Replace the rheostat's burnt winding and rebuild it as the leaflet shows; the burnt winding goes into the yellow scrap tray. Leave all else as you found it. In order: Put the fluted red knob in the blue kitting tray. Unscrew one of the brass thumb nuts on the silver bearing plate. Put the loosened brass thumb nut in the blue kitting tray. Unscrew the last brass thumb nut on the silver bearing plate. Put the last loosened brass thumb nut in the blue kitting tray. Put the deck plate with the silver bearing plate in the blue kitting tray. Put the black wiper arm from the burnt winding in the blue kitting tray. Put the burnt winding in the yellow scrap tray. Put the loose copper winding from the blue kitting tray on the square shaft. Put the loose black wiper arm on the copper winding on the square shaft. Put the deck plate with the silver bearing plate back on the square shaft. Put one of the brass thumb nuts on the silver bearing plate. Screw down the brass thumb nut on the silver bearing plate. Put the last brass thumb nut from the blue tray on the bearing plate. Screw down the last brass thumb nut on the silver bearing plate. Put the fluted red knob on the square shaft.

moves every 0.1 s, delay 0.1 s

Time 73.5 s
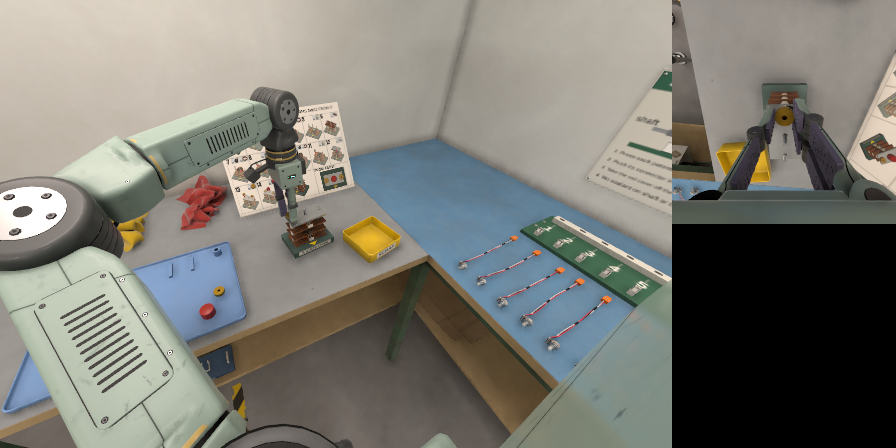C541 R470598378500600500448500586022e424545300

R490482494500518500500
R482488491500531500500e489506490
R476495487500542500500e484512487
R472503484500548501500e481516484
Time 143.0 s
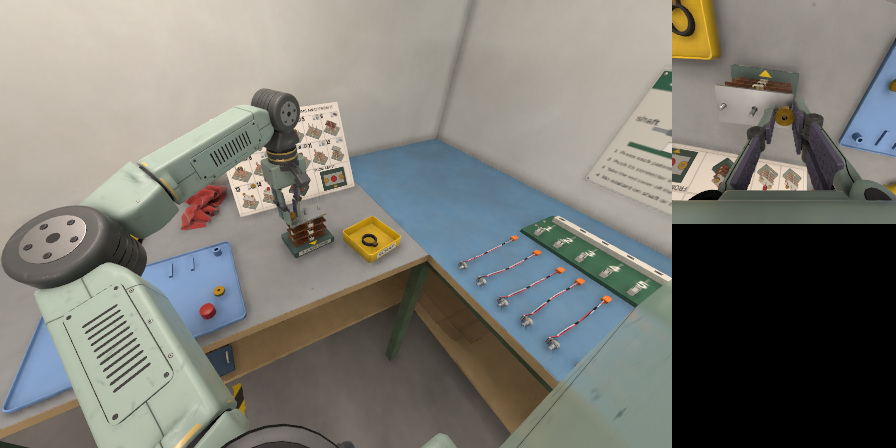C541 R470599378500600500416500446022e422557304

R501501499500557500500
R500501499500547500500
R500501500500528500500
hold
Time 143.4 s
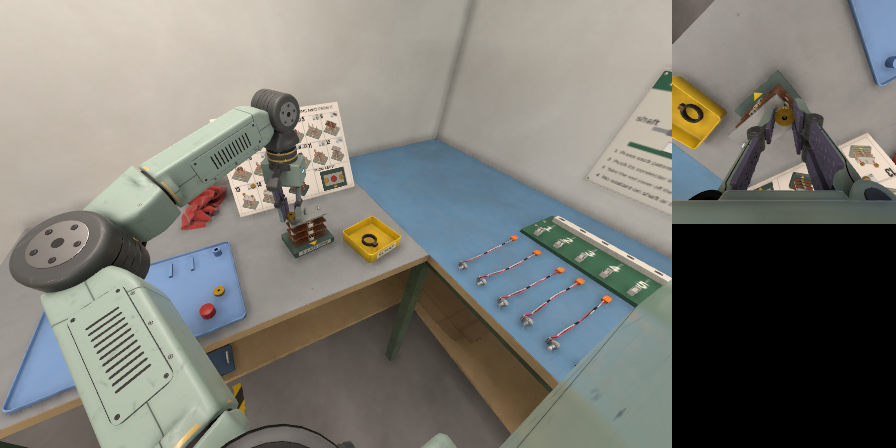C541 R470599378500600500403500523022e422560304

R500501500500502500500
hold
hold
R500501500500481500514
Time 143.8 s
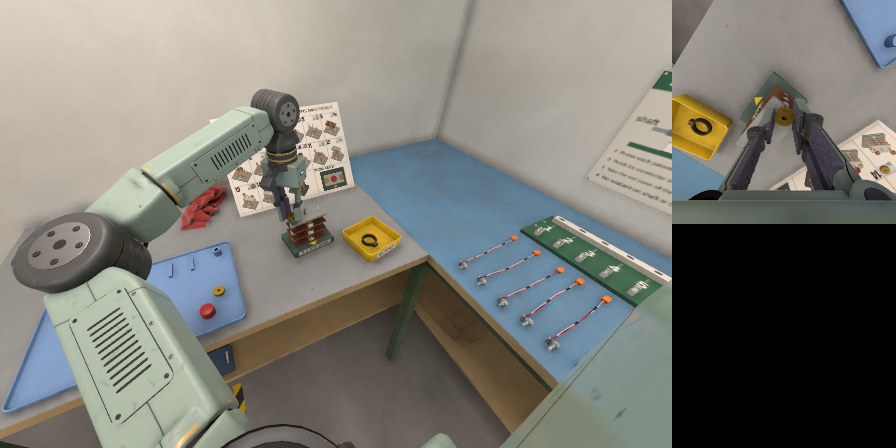C541 R470599378500600500405500533022e422560305

R500501500500462500509
R500501500500448500500
R500500500500441500500
R500499500500437500500
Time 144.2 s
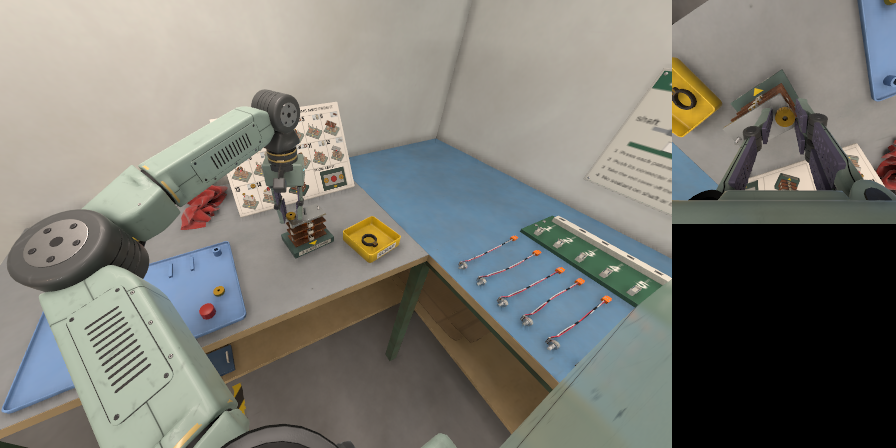C541 R470600378500600500401500490031e422558304

R500499501500438500500
R499500501500438500500
R499500500500437500500
R499500500500437500500
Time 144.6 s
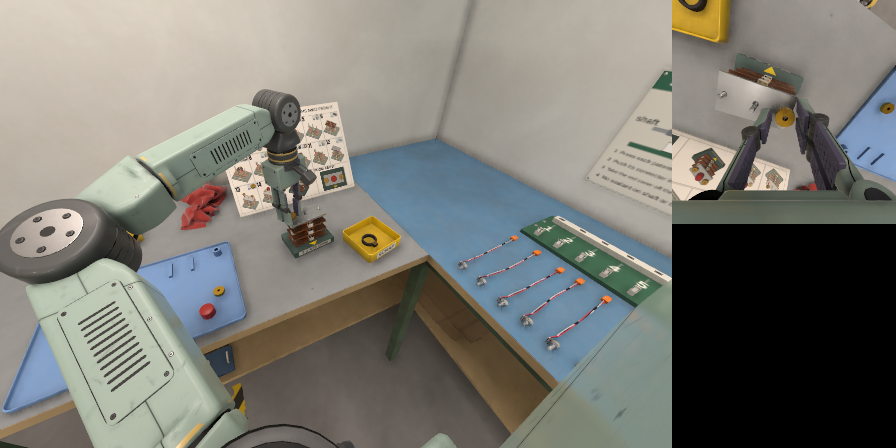C541 R470600378500600500446500416031e423554303

R500499500501436500500
R500499500501437500500
R500499500500439499500e502491497
R499500500500438499500e500497498
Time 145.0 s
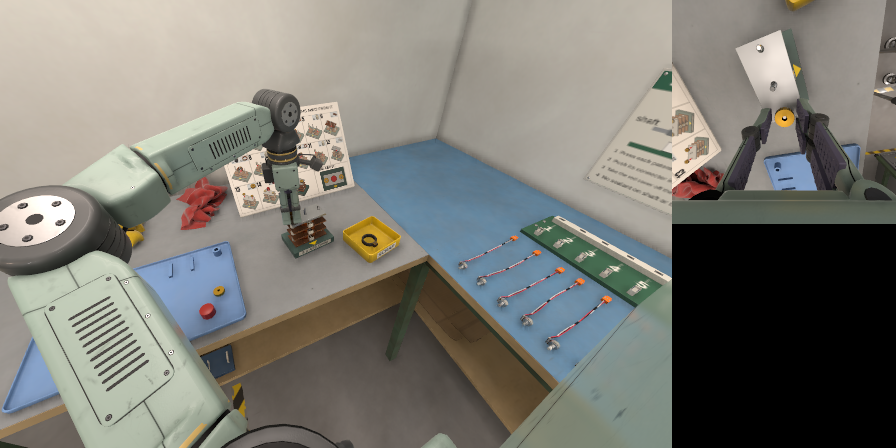C541 R470599378500600500533500406031e424548301

R499500500500437500500
R500500499500436500500e499501500
R500500499500437500500
R499501499500438500500e499501499
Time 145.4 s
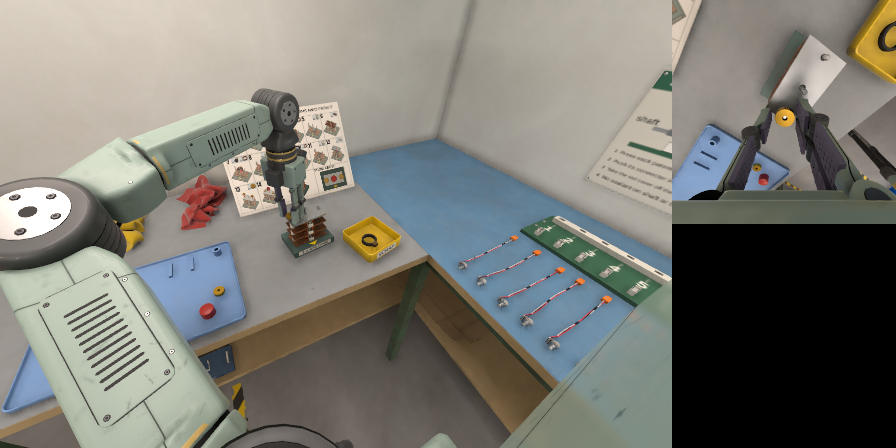C541 R469599378500600500594500467031e424547301

R499500500500438500500e499502500
R500500500500438500500e500501500
R501500500500438500500e499503501
R501499499500438500500
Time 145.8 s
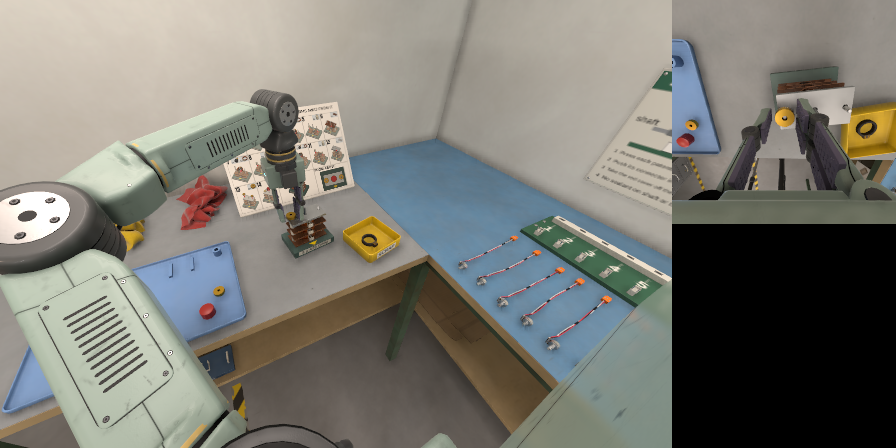C541 R469599378500600500585500553031e424547300

R501500500500438500500e500500500
R500500500500436500500e500501501
R500501500500438500500
R500500500500445500500
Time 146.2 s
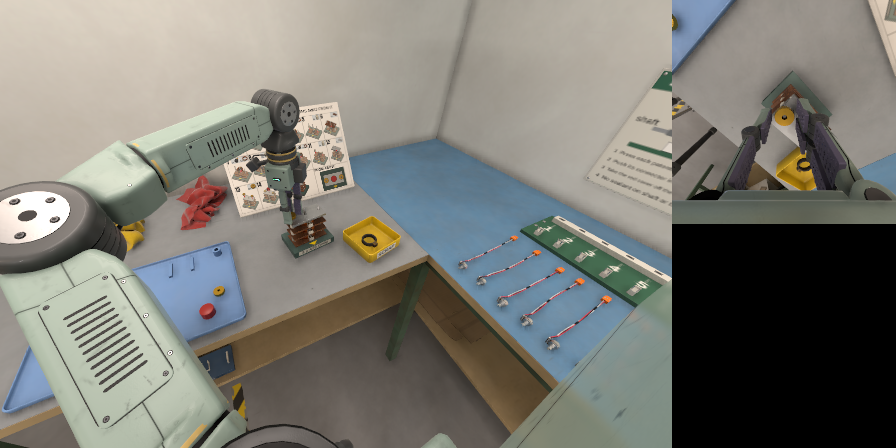C541 R470599378500600500511500599031e423547301

R500499500500457500478
R500499500500489500500
R500500500500525500500
R500500500500549500500
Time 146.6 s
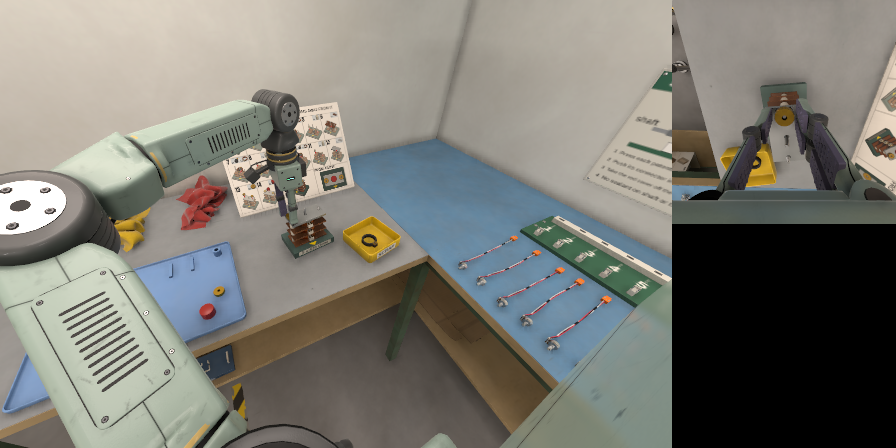C541 R470599378500600500458500591027e425544300

R500500500500559500500e495518505
R500500500500562500500
R500500500500562500500
R500500500500563500500
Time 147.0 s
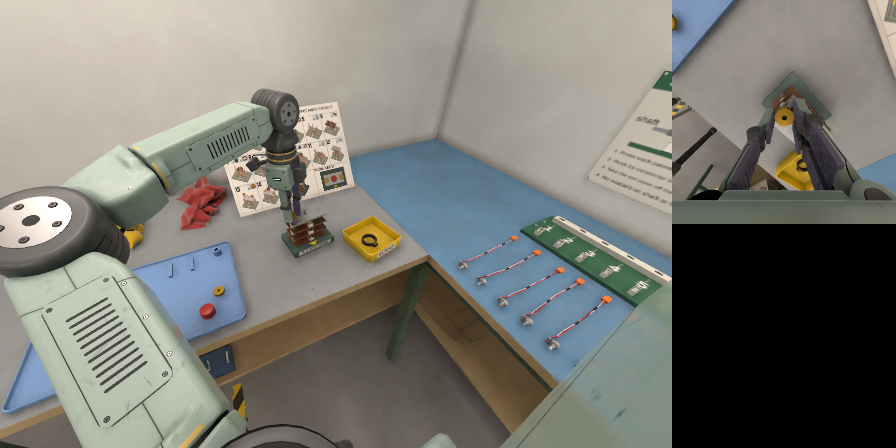C541 R470599378500600500533500594022e423550301

R500500500500563500500
R500500500500562500500
R500500500500563500500
R500500501500562500500
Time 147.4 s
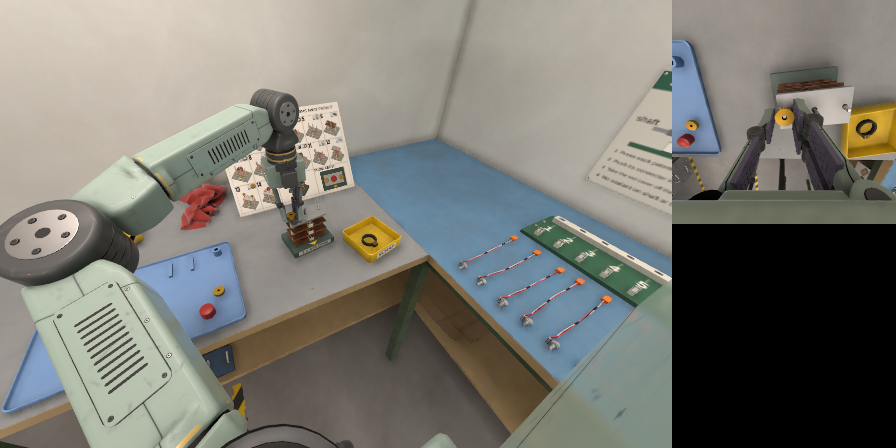C541 R469599378500600500595500532022e422555303

R500500501500563500500e501504503
R500500501500563500500e501499501
R500500501500563501500
R501500500500563501500
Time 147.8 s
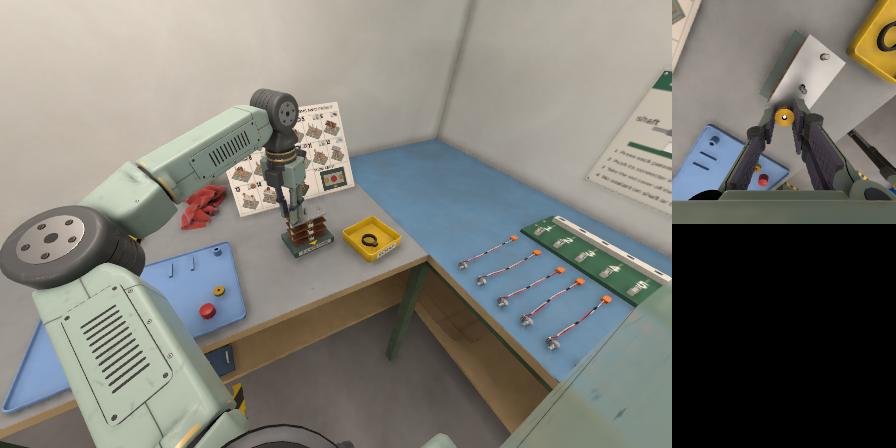C541 R469599378500600500584500446022e422557304

R501500500500562500500e501496499
R501500500500563500500
R501500500500563500500
R501500500500563500500e500502501
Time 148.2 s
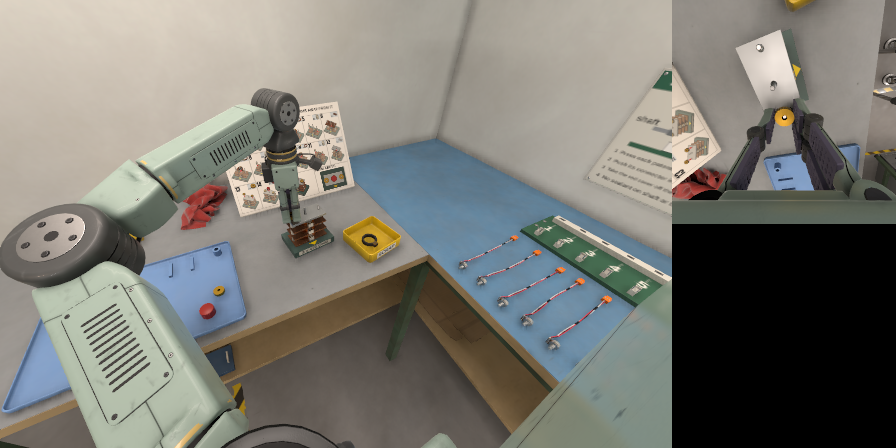C541 R470599378500600500511500401022e422556304

R501500500500563500500e500495498
R501500500500562500500
R501500500500564500500
R501500500500562500500e500497499
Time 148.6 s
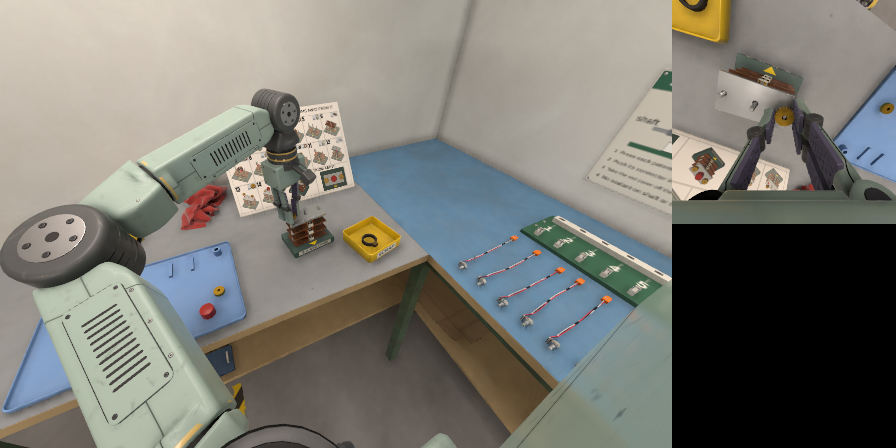C541 R470599378500600500429500430022e422557304

R501500500500561500500
R500500500500555500500
R500500500500548500500
R500500500500528500500
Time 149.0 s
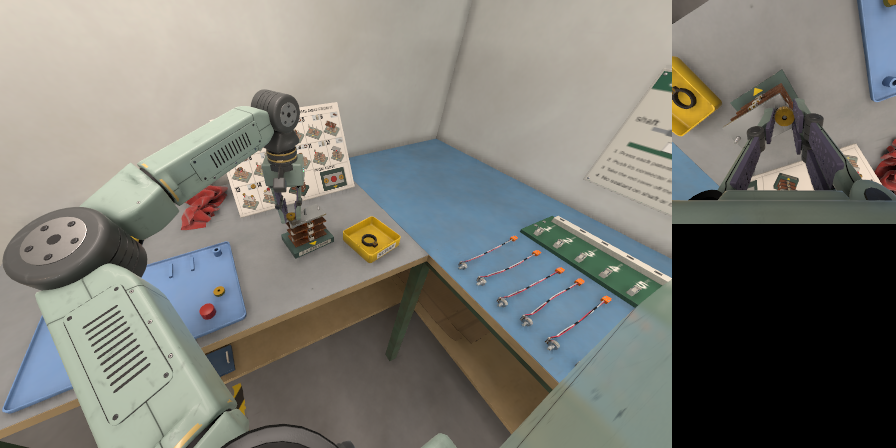C541 R470600378500600500400500508022e422558304

hold
hold
hold
R501500500500482500515
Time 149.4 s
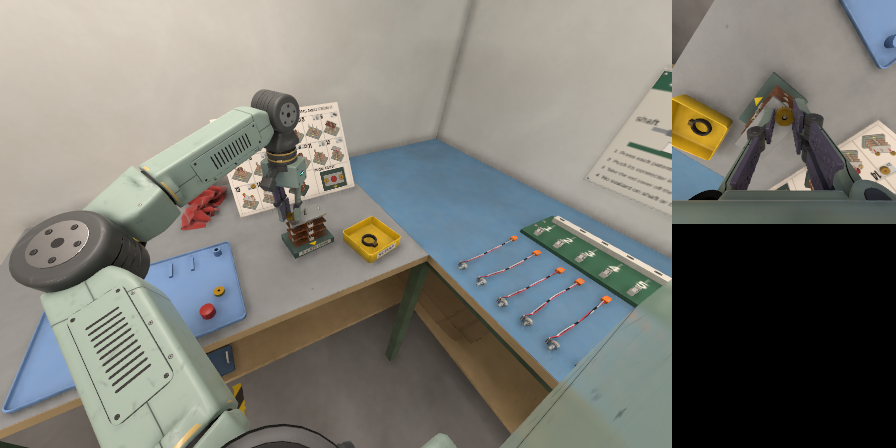C541 R470600378500600500405500532022e422559304

R501500500500463500509
R500500500500449500500
R499500501500441500500e502486496
R499500501500437500500
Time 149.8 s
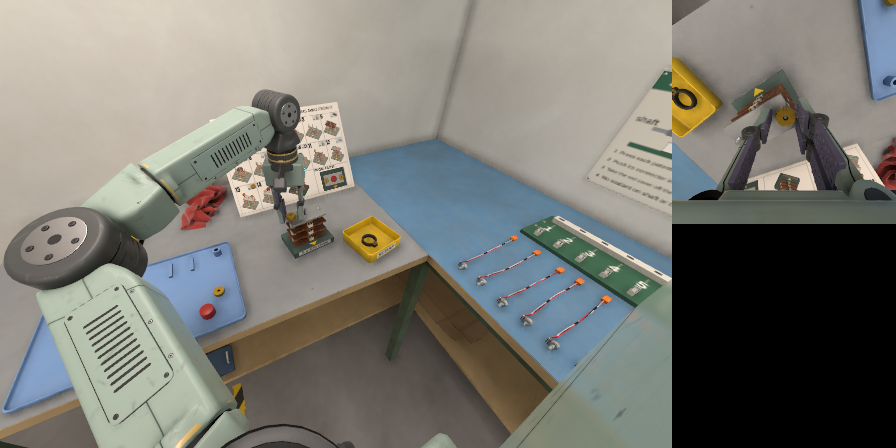C541 R470600378500600500401500489031e422557304

R500500500500436500500
R500500500500437500500
R500500500500437500500
R499500500500437500500
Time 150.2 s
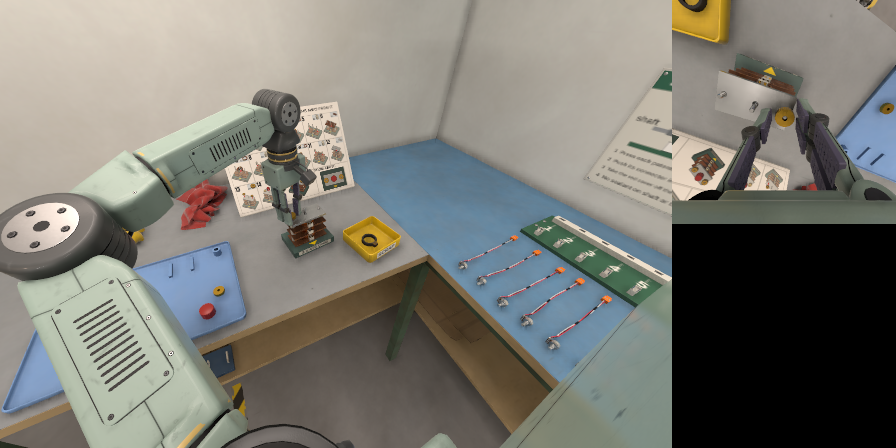C541 R470599378500600500446500416031e423551302

R499500500501438500500
R499500500501438500500e500496498
R500499500500437500500
R499500500500437499500e500500500
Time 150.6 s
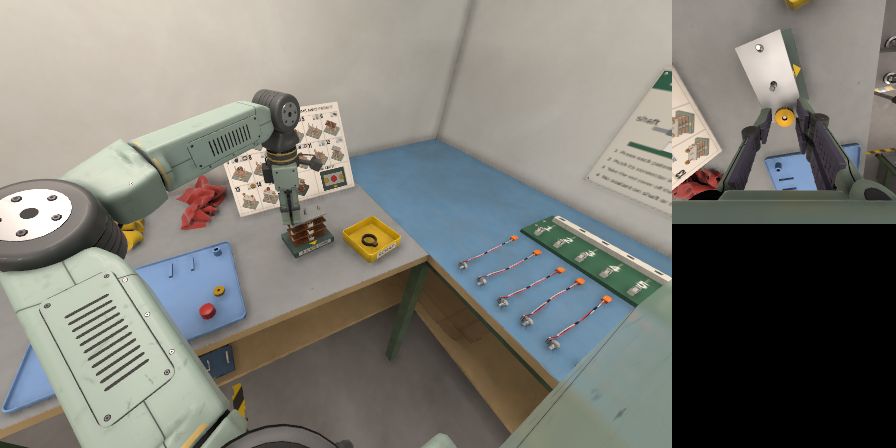C541 R470599378500600500532500405031e424547301

R500500500500438500500e498503499
R500501499500439500500
R500500499500439500500e499503501
R499499499500436500500
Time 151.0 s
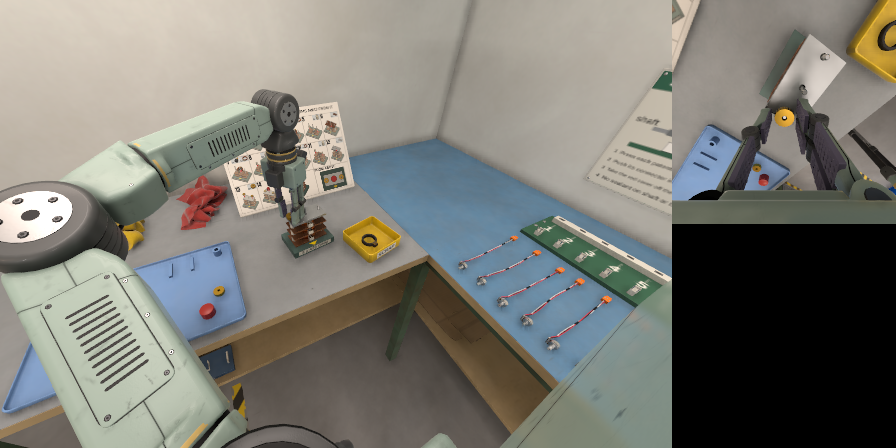C541 R470600378500600500594500466031e424547301

R499500500500438500500e499502500
R500500500500438500500e500501501
R501501500500437500500
R501500500500437500500e500500500
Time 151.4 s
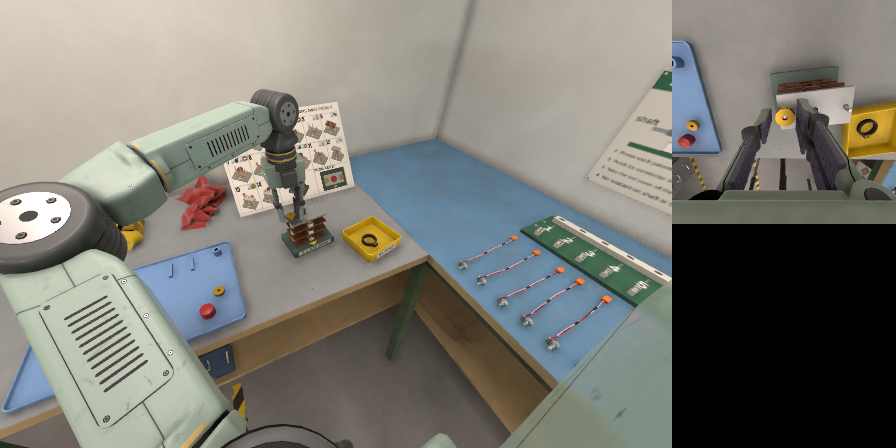C541 R469600378500600500585500552031e423547301

R500499499500438500500e500500500
R500500499500437500500e499504501
R500500500500438500500e500501501
R501500500500445500500
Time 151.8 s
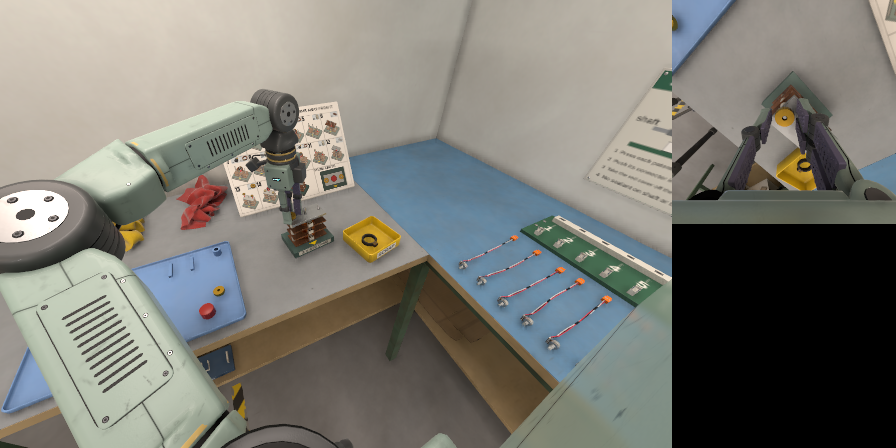C541 R469599378500600500511500599031e424547300

R501500500500456500478
R500500500500489500500
R500500500500525500500
R499500500500549500500
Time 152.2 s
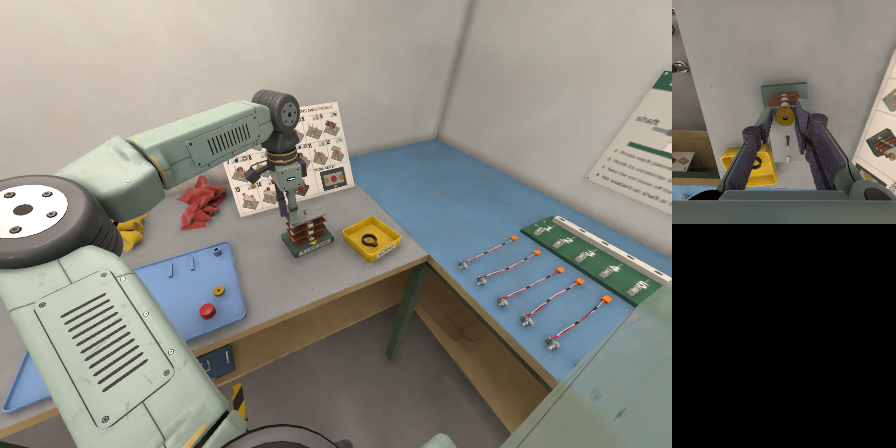C541 R470599378500600500458500591027e424545300

R500500500500559500500e496517505
R500500500500563500500
R500500500500562500500
R500500500500564500500
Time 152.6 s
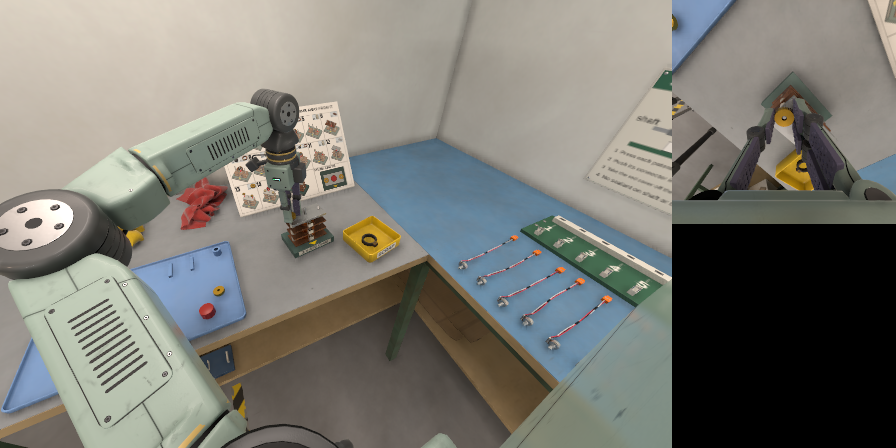C541 R469599378500600500533500595022e423551302

R500500500500562500500
R500500500500562500500
R500500500500563500500
R500500500500562500500
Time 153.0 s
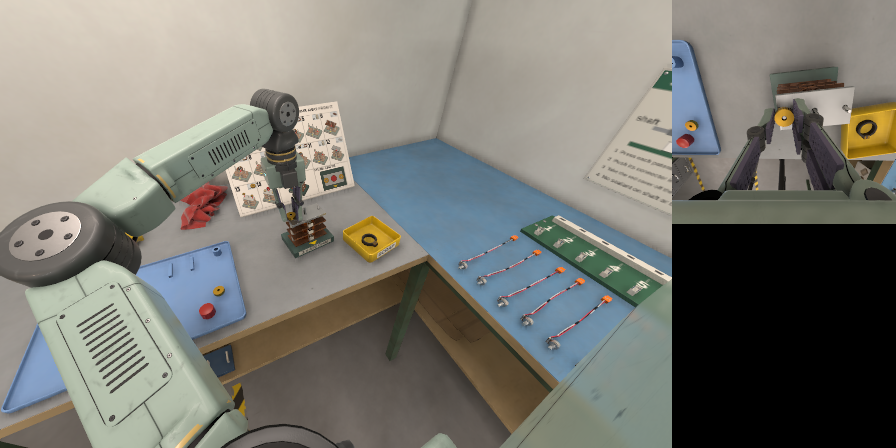C541 R469599378500600500595500533022e422556303

R500500500500563500500e501498501
R500500500500562501500
R500500500500563501500
R500500500500563500500e500498499
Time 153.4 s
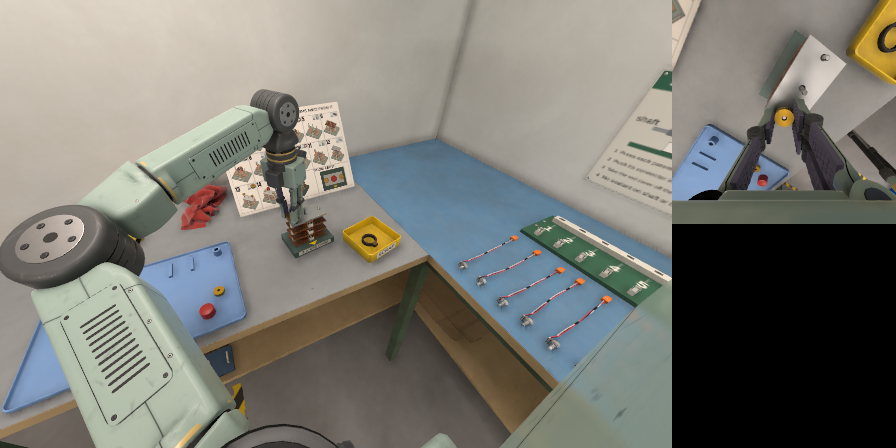C541 R469600378500600500585500447022e422557304

R500500500500562500500
R500500500500563500500
R500500500500563501500e500503501
R500500500500562501500e501494499
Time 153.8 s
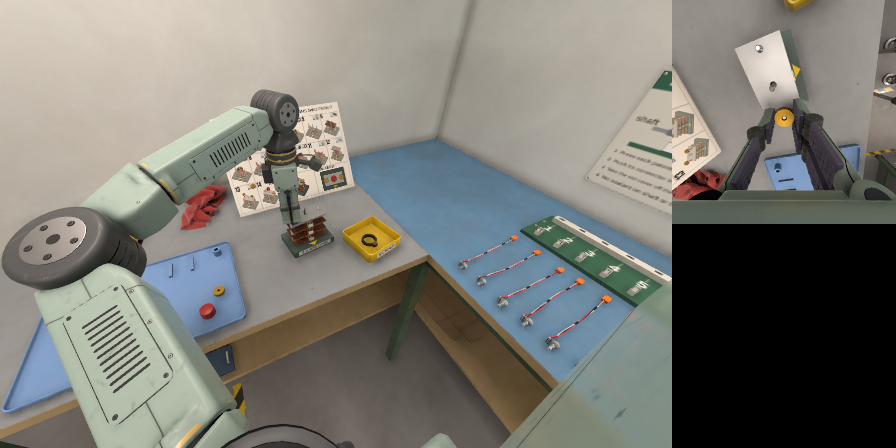C541 R470600378500600500511500401022e422558304

R500500500500562500500
R500500500500563500500
R500500500500563500500e501496499
R501500500500562500500
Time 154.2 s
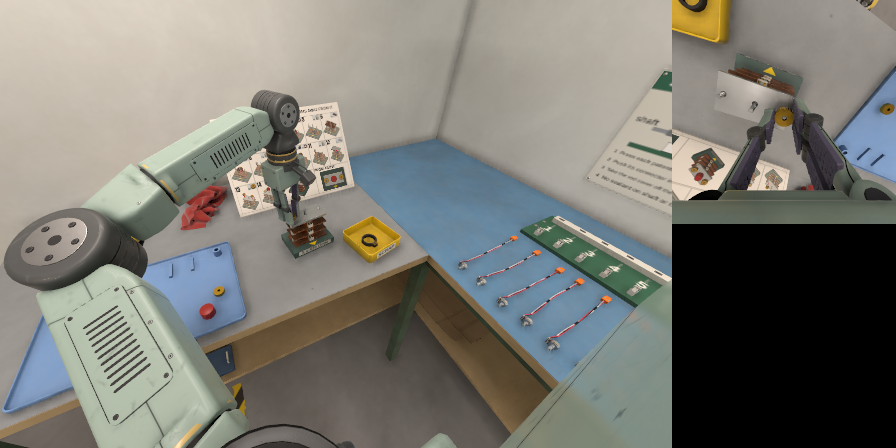C541 R470600378500600500429500430022e422559304

R501500500500561500500
R501500500500556500500
R501500500500548500500
R501500500500529500500
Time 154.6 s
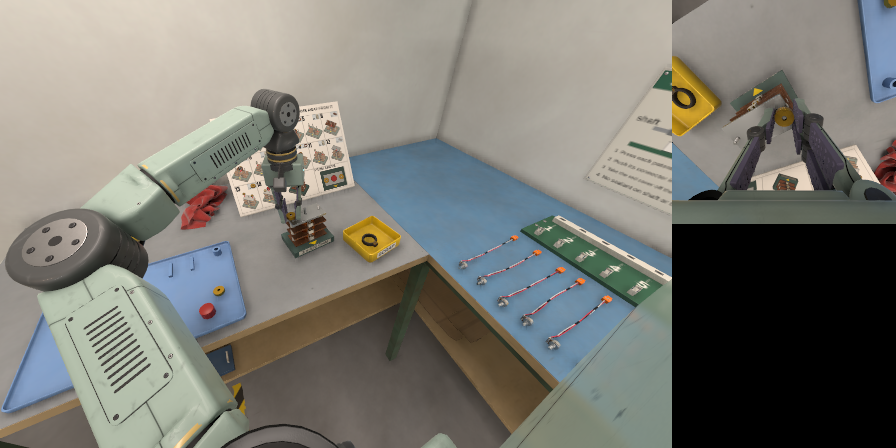C541 R470599378500600500400500507022e422559304

hold
hold
hold
R501500500500482500514
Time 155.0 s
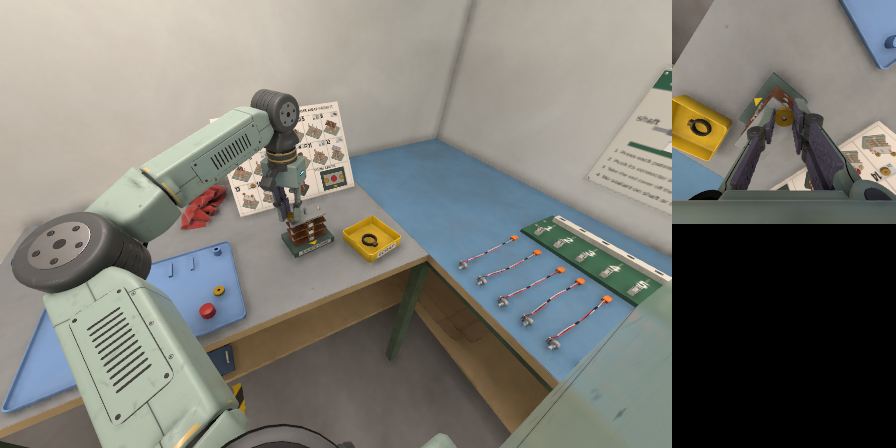C541 R470599378500600500405500532022e422560305

R501500501500462500509
R501500501500447500500
R500500500500441500500e501486496
R499500500500438500500
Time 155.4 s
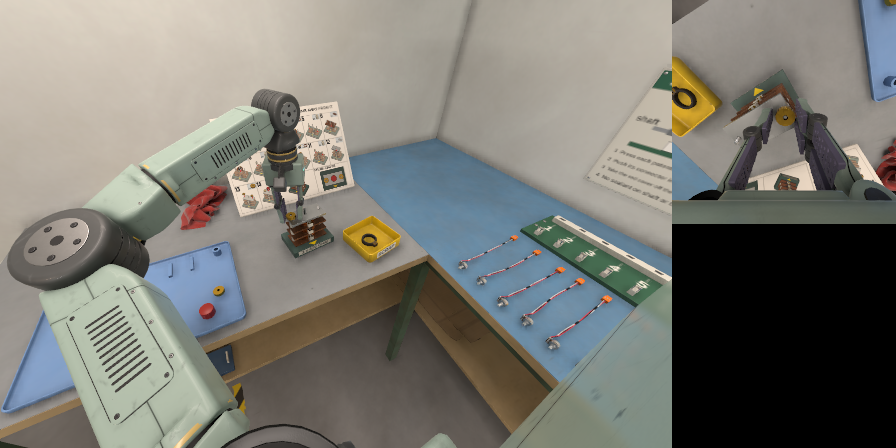C541 R470599378500600500401500489031e422558304

R499500500500437500500
R500500501500437500500
R500500500500437500500
R500499500500437500500
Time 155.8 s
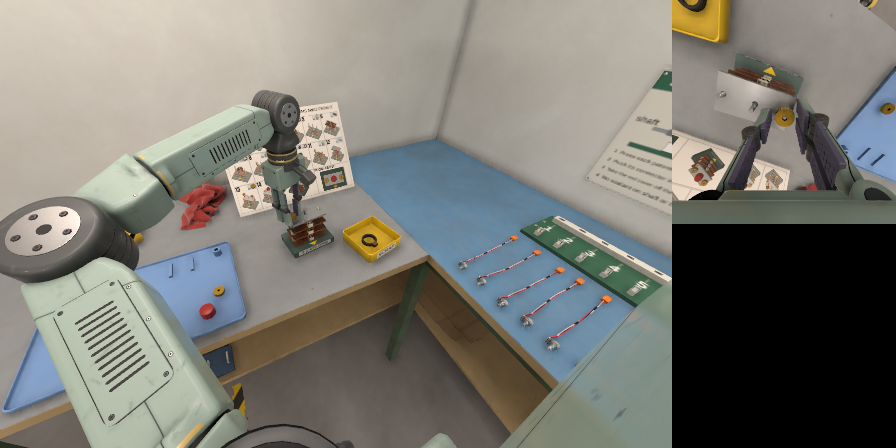C541 R470600378500600500446500416031e423552302

R499500500500436500500
R499500500501437500500
R499500500500437500500e500498498
R500499500500439500500
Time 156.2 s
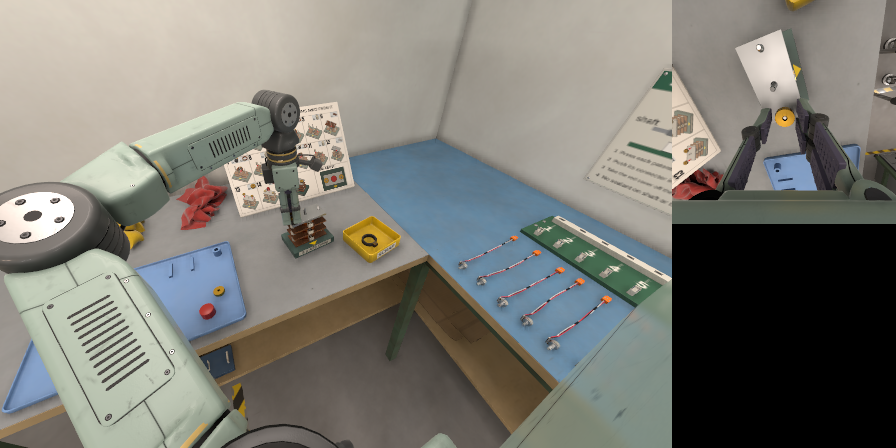C541 R470600378500600500534500406031e424547301

R500500500500437500500e499502500
R500500499500437500500e498501499
R499501499500438500500e498501498
R499500500500437500500e499502500
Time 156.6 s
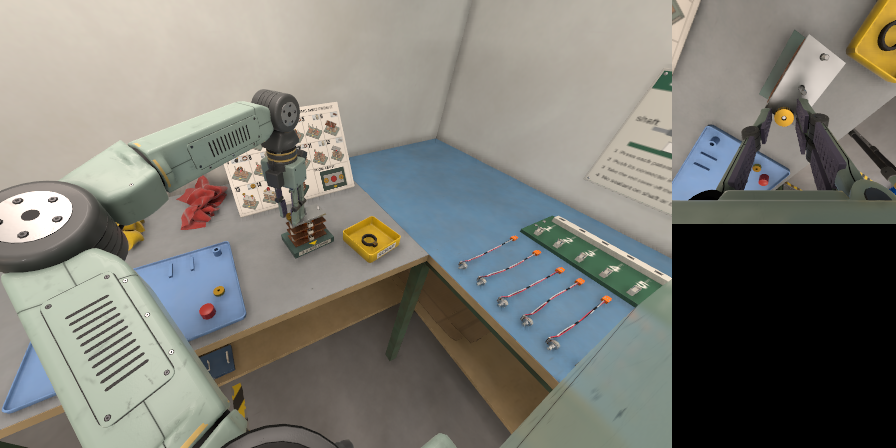C541 R469600378500600500594500466031e424547301

R500499500500437500500
R501500500500438500500e499501499
R500500499500437500500e499502500
R500501499500437500500
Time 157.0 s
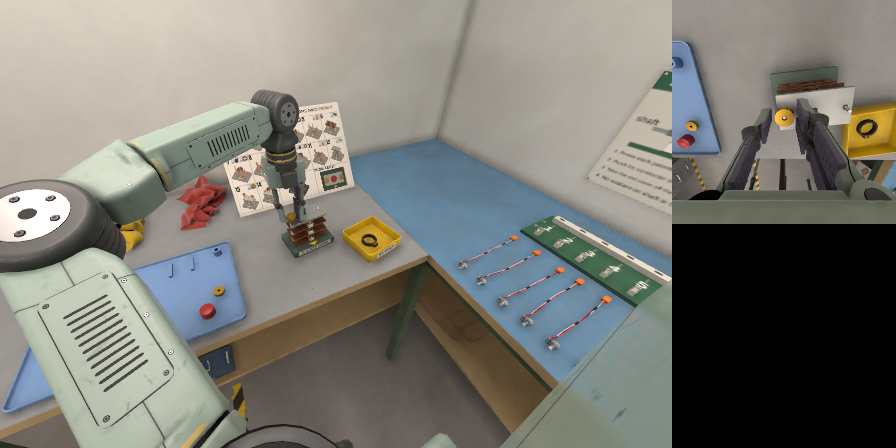C541 R469600378500600500585500552031e424547301

R500500500500437500500e500500500
R501499500500437500500
R501500500500438500500e500502501
R500500500500443500500e499503501
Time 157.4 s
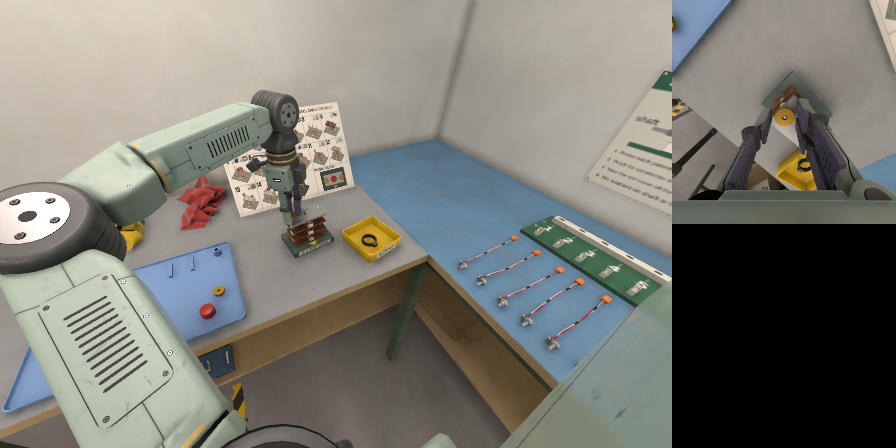C541 R470600378500600500513500599031e424547300

R500501500500456500478
R500500500500490500500
R500499500500525500500
R500500500500549500500
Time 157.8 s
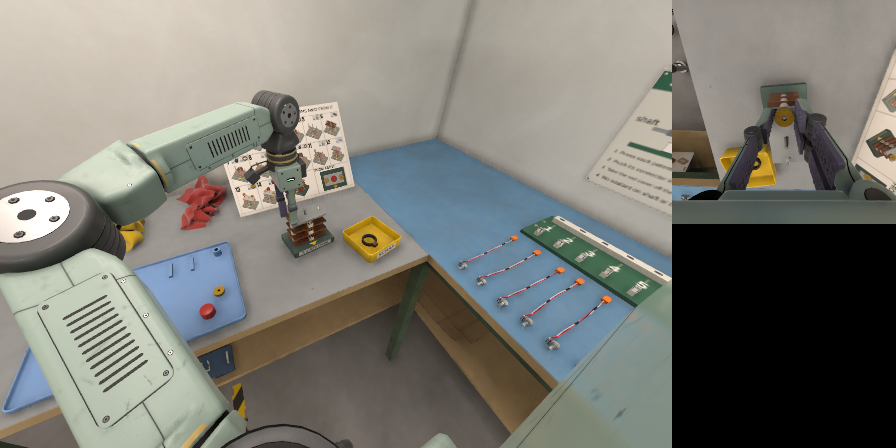C541 R470600378500600500458500591024e424547300

R500500499500559500500
R500500499500563500500e497516505
R500500499500562500500
R500500500500562500500
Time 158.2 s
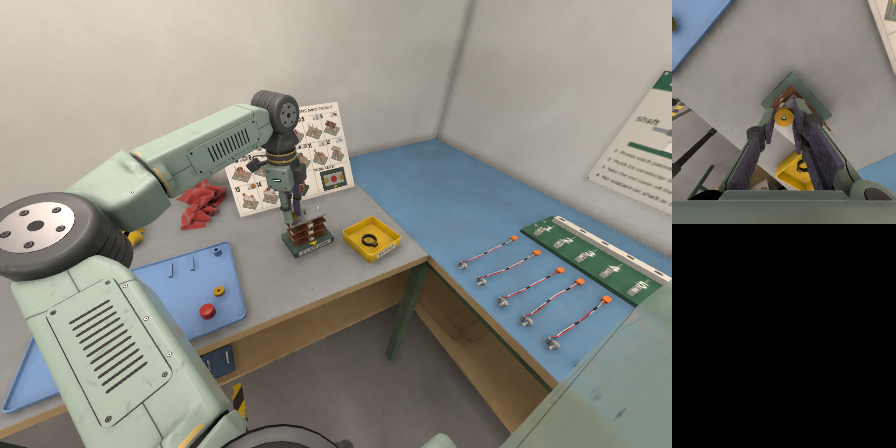C541 R469600378500600500534500594023e422552302

R500500500500563500500
R500500500500564500500
R500500500500562501500
R500500500500563501500e501499501
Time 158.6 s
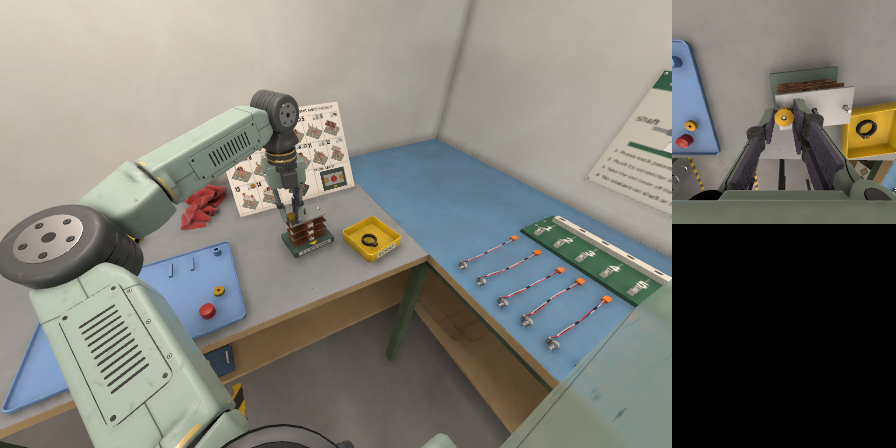C541 R470600378500600500594499533022e422557303

R500500500500562501500
R500500501500562501500
R500500501500562500500e501496500
R500500501500562500500
